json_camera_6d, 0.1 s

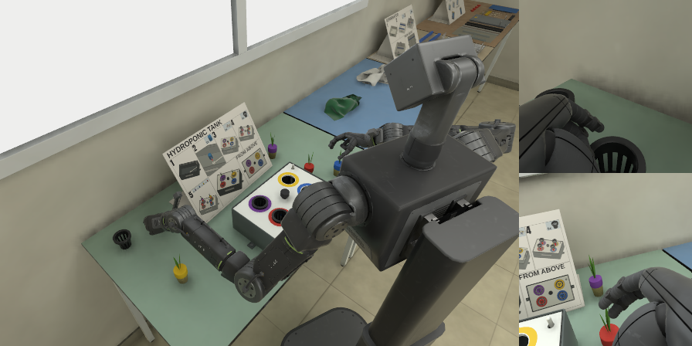R 279 -80 1185, -73 63 26, -31 -65 70, 54, tips 12 6 105, 20 72 105, 5 72 105, -8 34 56, -18 33 50. L -354 164 1138, -14 14 98, 98 -14 16, 54, tips 12 6 104, 13 -84 105, 5 -36 62, -8 -34 56, -18 -33 50. Base. Camera 947, 0 -73 -68
{"right": {"position": [0.279, -0.080, 1.185], "rotation": [-0.611, -0.424, -0.668, -0.310, -0.649, 0.695], "gripper": 0.054, "thumb": [0.012, 0.006, 0.105], "index": [0.020, 0.072, 0.105], "middle": [0.005, 0.072, 0.105], "ring": [-0.008, 0.034, 0.056], "little": [-0.018, 0.033, 0.050]}, "left": {"position": [-0.354, 0.164, 1.138], "rotation": [-0.164, -0.980, 0.117, 0.976, -0.144, 0.162], "gripper": 0.054, "thumb": [0.012, 0.006, 0.104], "index": [0.013, -0.084, 0.105], "middle": [0.005, -0.036, 0.062], "ring": [-0.008, -0.034, 0.056], "little": [-0.018, -0.033, 0.050]}, "base": [0.000, 0.000, 0.000]}

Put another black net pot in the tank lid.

{"right": {"position": [0.278, -0.080, 1.185], "rotation": [-0.611, -0.424, -0.668, -0.310, -0.648, 0.695], "gripper": 0.054, "thumb": [0.013, 0.006, 0.105], "index": [0.020, 0.072, 0.106], "middle": [0.005, 0.072, 0.105], "ring": [-0.008, 0.034, 0.056], "little": [-0.018, 0.033, 0.050]}, "left": {"position": [-0.355, 0.165, 1.139], "rotation": [-0.164, -0.979, 0.117, 0.976, -0.145, 0.162], "gripper": 0.051, "thumb": [0.012, 0.003, 0.104], "index": [0.013, -0.082, 0.105], "middle": [0.005, -0.036, 0.062], "ring": [-0.008, -0.034, 0.055], "little": [-0.018, -0.033, 0.050]}, "base": [0.000, 0.000, 0.000]}
